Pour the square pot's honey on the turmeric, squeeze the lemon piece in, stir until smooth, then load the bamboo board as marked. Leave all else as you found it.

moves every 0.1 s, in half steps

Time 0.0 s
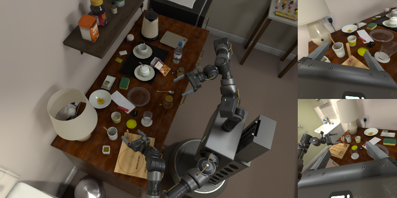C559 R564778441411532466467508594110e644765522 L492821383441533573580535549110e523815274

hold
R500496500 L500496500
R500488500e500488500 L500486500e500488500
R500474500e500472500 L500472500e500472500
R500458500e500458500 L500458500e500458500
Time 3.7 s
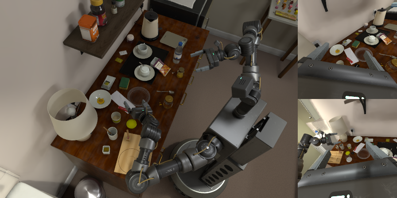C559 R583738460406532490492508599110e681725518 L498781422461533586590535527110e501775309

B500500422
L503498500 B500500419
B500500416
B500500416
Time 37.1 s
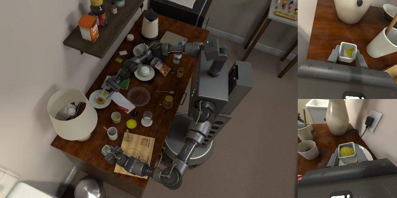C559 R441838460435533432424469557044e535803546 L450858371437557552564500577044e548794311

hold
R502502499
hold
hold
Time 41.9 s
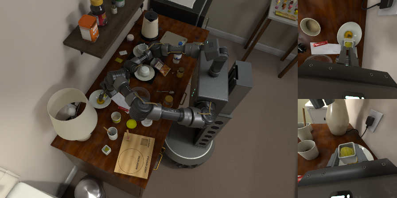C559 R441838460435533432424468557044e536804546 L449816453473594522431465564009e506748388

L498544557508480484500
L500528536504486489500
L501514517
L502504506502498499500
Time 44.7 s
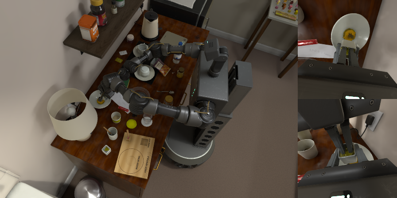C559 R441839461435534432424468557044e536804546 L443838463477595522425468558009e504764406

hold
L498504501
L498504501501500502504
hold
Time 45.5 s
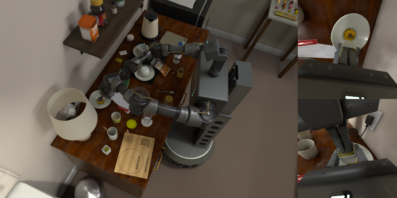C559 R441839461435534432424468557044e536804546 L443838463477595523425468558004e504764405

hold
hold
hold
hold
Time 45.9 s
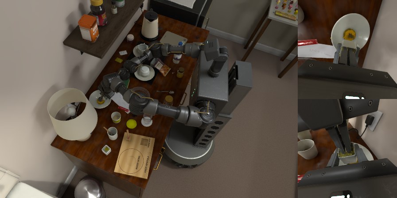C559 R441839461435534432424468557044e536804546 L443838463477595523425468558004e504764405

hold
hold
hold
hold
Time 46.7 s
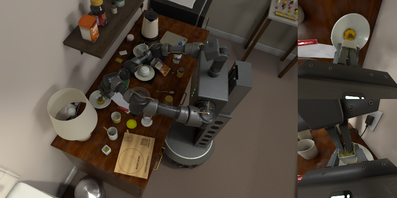C559 R441839461435534432424468557044e536804546 L444838463477595522425468558007e504764406

L503490500
L504484499
L508478497
L509472495
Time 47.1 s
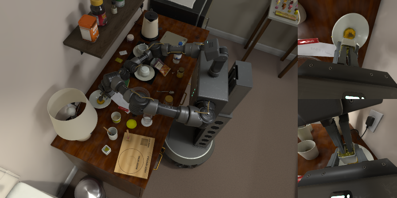C559 R441838460435533432424468557044e535804546 L444835462477595522425468558008e504763405

L511468494
L512464493500500500540
L518446484498504504540
R500500503503500500500 L523434475495508506540e507446457
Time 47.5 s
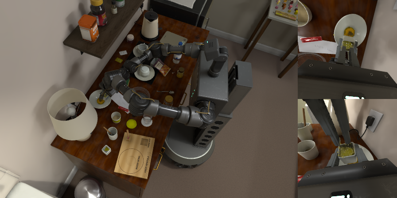C559 R441838460435533432424468557044e536804546 L447827460476594522426467559019e504758401

R493500508506502501500 L525444463488514514538
R487500515512506499500 L523470457483520521500
R477504525519508498500 L517490457481526525500
R467506533526510498500 L514496456481528525500
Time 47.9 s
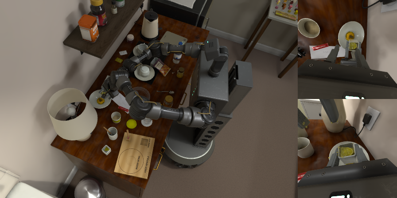C559 R438839464433539437426464556044e534801545 L451821453466592517440465572049e505750391

R464508538529512498500 L514498456480528526500
R462506539530512497500 L516498455480528526500
R465506540532512498500 L515498458480528526500
R468504534531508501500 L515498458480528526500
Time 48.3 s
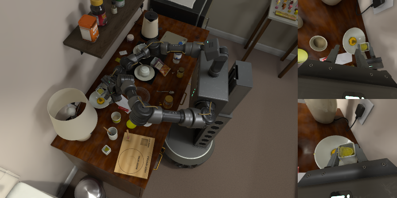C559 R431841471429551451429454553044e531794540 L454821444453587512460467586049e507747381

R478504524529504505500 L514498459480528526500
R485504514529498508500 L514496459481528525500
R492502506529494511500 L514498459481526525500
R496500501527490512500 L515496458480526526500
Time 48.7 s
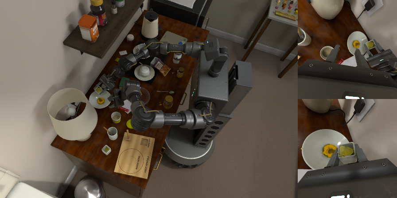C559 R428842474427556460432441542044e530789536 L456820436441580511482474595049e508746373

R498500497525490513500 L515496458480526526500
R498498497524490515500 L515496463480526523500
R500500497525490516500 L511498471485520519500
R500498497525490516500 L508500481490514513500
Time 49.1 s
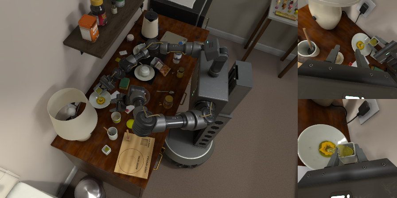C559 R428842473424555464436428527044e529787534 L459820430431572512500484599049e510746366

R498498497525492516500 L505500491495508506500
R498496497524492515500 L502500496
R499498496524492515500
R500496497525492516500
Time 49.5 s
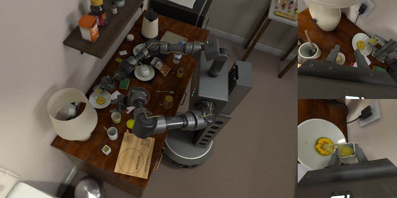C559 R427841472421552469442419511044e528785533 L459820429430571512503485599049e510746364

R502496496525492516500
R502494496523492517500
R502494496523494517500
R502494496525494519500
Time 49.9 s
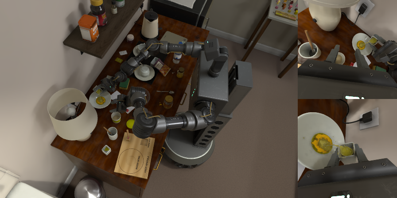C559 R427840472416548473452413495044e528784532 L459820429430571512503485599049e510746364

R501494494525496519500
R501494494525496519500
R504492495525496519500
R504492495522496519500
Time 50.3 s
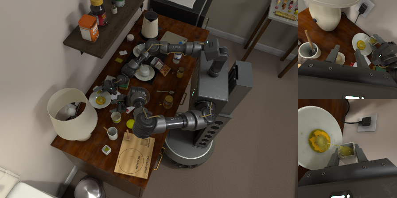C559 R428839471412541478463409479044e528782530 L459820429430571512503485599049e510746364

R503494498519498515500
R503496498514498512500
hold
hold
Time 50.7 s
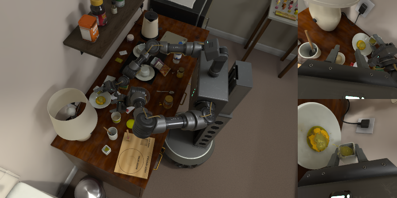C559 R428838470409537480470409471044e528781528 L459820429430571512503485599049e510746364

hold
hold
hold
hold
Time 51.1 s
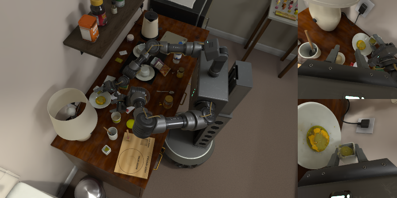C559 R428838470409537480470409471044e528781528 L459820429430571512503485599049e510746364

hold
hold
hold
hold
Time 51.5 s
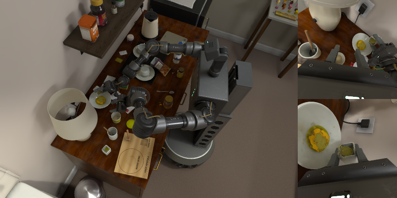C559 R428839470409537480470409471044e528781528 L459820429430571512503485599049e510746364

hold
hold
hold
hold
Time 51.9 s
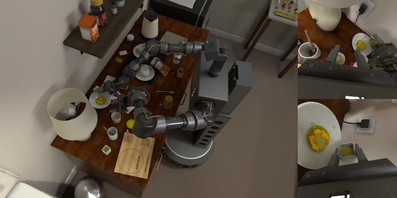C559 R428839470409537480469409471044e528781528 L459820429430571512503485599049e510746364

hold
hold
hold
hold
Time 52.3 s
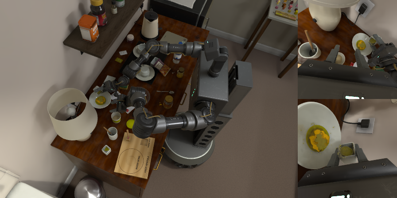C559 R428839470409537480469409471044e528781528 L459820429430571512503485599049e510746364

hold
hold
hold
hold
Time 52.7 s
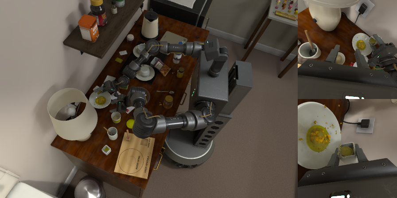C559 R428839470409537480470409471044e528781528 L459820429430571512503485599049e510746364

hold
hold
hold
hold
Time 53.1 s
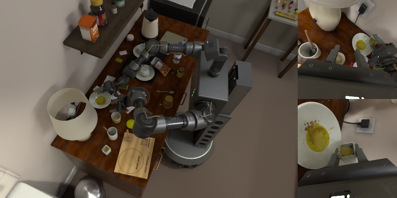C559 R428839470409537480470409471044e528781528 L459820429430571512503485599049e510746364

hold
hold
hold
R500500500495500496500
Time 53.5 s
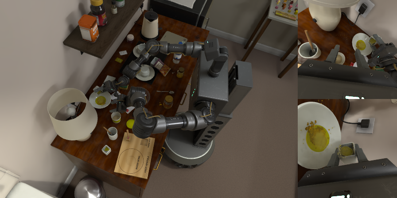C559 R428839470409537480469409471044e528781528 L459820429430571512503485599049e510746364

R498502501491502492500
R498504504481502485500
R498506504474504480500
R499508508469506476500
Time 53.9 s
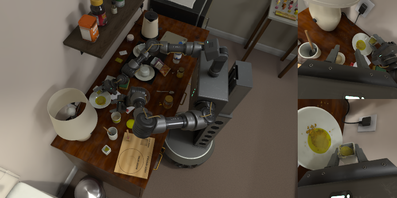C559 R428840471413543476459410484044e528782530 L459820429430571512503485599049e510746364

R498506507468506474500
R499506508466508476500
R499504506466508476500
R502506506467510477500
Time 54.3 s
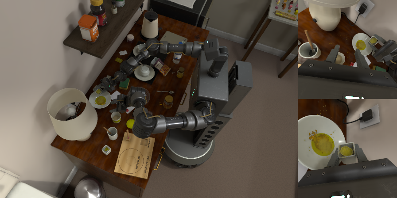C559 R427841472420551470445417506044e528784532 L459820429430571512503485599049e510746364

R501502504466510478500
R502502506466512478500
R502502506466512478500
R504500505466514478500
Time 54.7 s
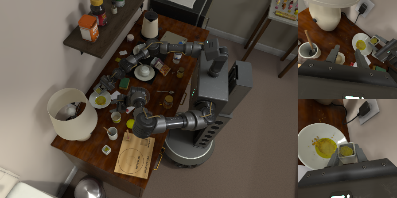C559 R428842473425555464435430528044e529787534 L459820429430571512503485599049e510746364

R504500502465514481500
R504496502464514482500
R506498505464512482500
R512496519465506481500
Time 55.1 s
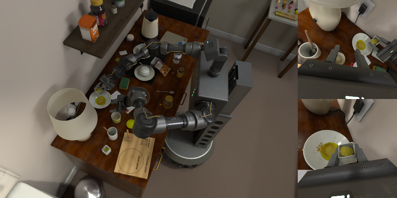C559 R428841474428555458431447549044e530790537 L459820429430571512503485599049e510746364

R518496534465498481500
R527498552467490480500
R532498561466484478500
R534498567466482478500
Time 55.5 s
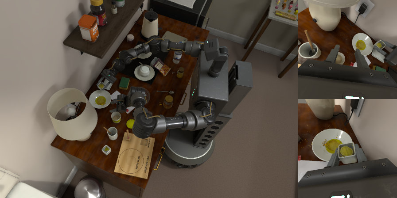C559 R433841483439553441422469554044e533792547 L459820429430571512503485599049e510746364

R533498566467482480500
R532504561467482480500
R530510555467482480500
R522528539471484482500
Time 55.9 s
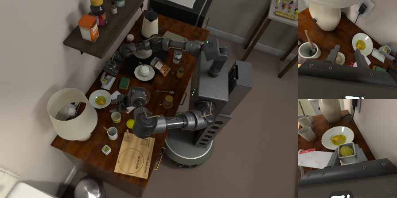C559 R439842495453545424413491549044e536794554 L459820429430571512503485599049e510746364

R515542519477488487500
R508544504487492493500
R503538500492496496500
R501534502
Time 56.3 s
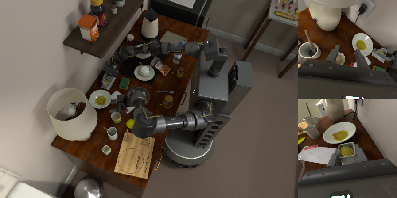C559 R441850496459541418410500545044e534799546 L459820429430571512503485599049e510746364

R500536500
R500534500
R500528500
R502518499
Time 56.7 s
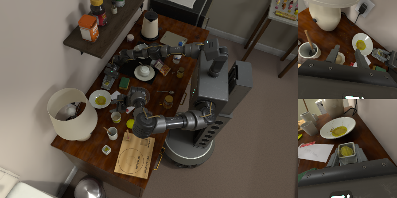C559 R441856496459540418410500545044e534803540 L459820429430571512503485599049e510746364

R500506500500500500516
hold
hold
hold
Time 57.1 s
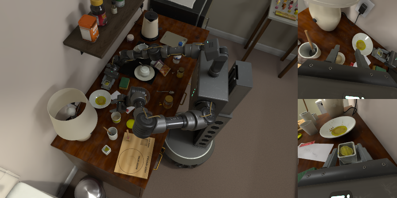C559 R441857496459540418410500544060e533804538 L459820429430571512503485599049e510746364

hold
hold
hold
R501490504e500492510
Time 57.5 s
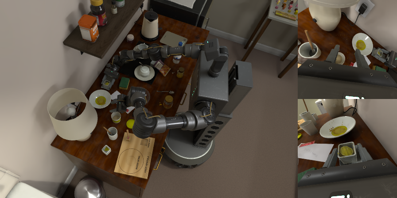C559 R441857496459540418410500544060e533804538 L459820429430571512503485599049e510746364

R505478509e503484530
R509458518
R514446525502500499500
R519436528508504494500
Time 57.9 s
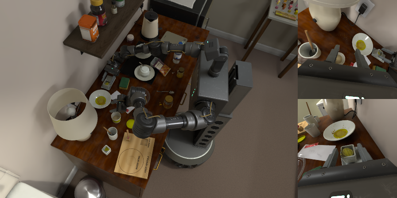C559 R442849500459541419411500545060e535800547 L459820429430571512503485599049e510746364

R525432526515508491500
R528432524523512487500
R530436522526514485500
R530440520528514484500
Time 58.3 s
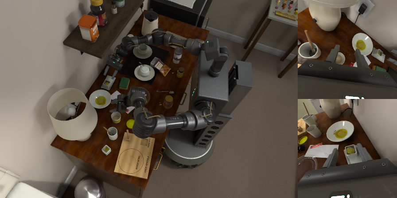C559 R447837505457556429415500552060e540790563 L459820429430571512503485599049e510746364

R529446518527514482500
R523458513520512487500
R516472511515508491500
R509486505
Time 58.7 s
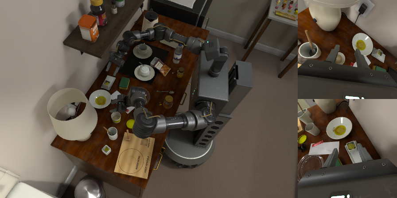C559 R451829507457568441419500558060e541780568 L459820429430571512503485599049e510746364

hold
hold
hold
R499500498
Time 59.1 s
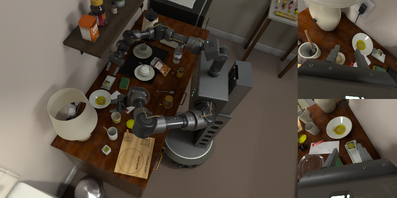C559 R452829507457568441419500558060e541779568 L459820429430571512503485599049e510746364

hold
Re499502498 Le500492503
Re499500498 Le498490504
R502502499e500496500 L500500500e495490504
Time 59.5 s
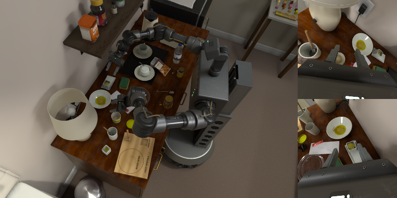C559 R451829507457568441419500558060e541779567 L459819429430571512503485599049e510745365

Re500492500 Le494494502
Re502490499 Le494492502
Re500488497 Le492490503
Re500486497 Le492490503
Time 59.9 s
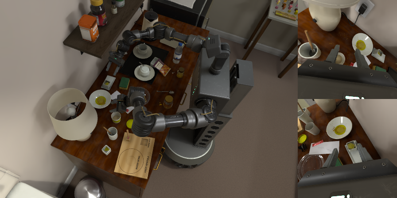C559 R451829507457568441419500558060e541777567 L459820429430571512503485599049e509743365

Re500484497 Le491490502
Re499482496 Le491490502
R500500500e501480494 Le491486502
Re500480493 Le492488503
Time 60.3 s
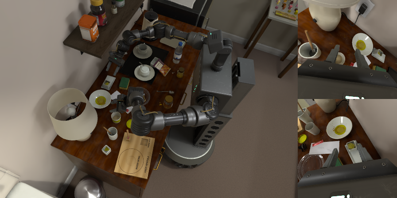C559 R452829507457568441419500558060e541774566 L459820429430571512503485599049e507741366

Re500480493 L500502500e492488503
Re501480492 Le492488503
Re500478490 Le494486502
Re499478488 Le494486502
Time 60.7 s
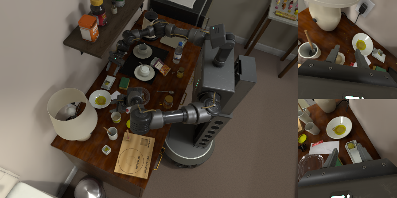C559 R451829507457568441419500558060e541770565 L459820429430571512503485599049e506738366

Re500478487 Le494488502
Re499478486 Le496488501
Re499476486 Le496486501
Re498476484 Le497486502
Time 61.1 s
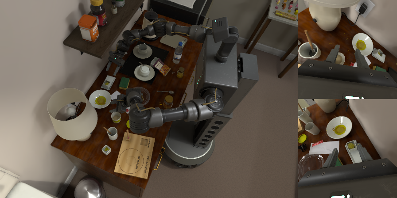C559 R452829507457568441419500558060e541765562 L459820429430571512503485599049e505736367

Re499476483 Le497486502
Re498478481 Le498486501
Re498478481 Le498486501
Re499480483 Le500488503
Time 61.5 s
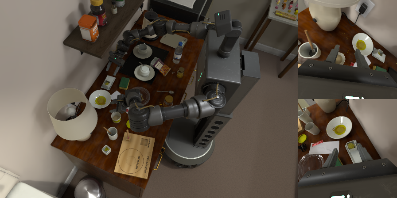C559 R451829507457568441419500558060e541761558 L459820429430571512503485599049e505733367

R500498500e498482484 L500498500e500488503
Re498484484 Le500490503
Re498484484 Le501490502
Re498486484 Le500490503
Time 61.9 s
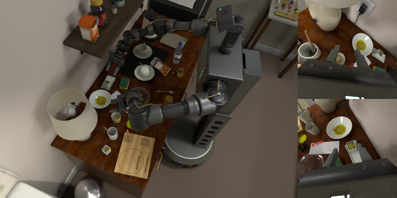C559 R451829507457568441419500558060e540757555 L459820429430571512503485599049e505731368

Re499490486 L502498499e500492503
Le500492500
hold
hold
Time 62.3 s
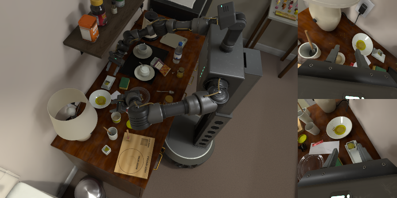C559 R451829507457568441419500558060e540756553 L459820429430571512503485599049e505729368

R500498500
hold
hold
L508494494
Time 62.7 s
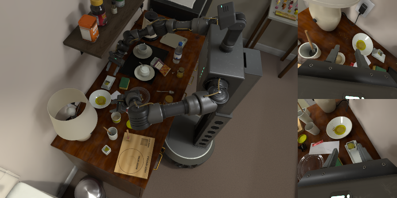C559 R451829507457568441419500558060e540756553 L459820429430571512503485599049e505730368

L519490483498502501500
L536484465496504505500e512500450
L551480448495508506500e525504428
L561478435493508508500
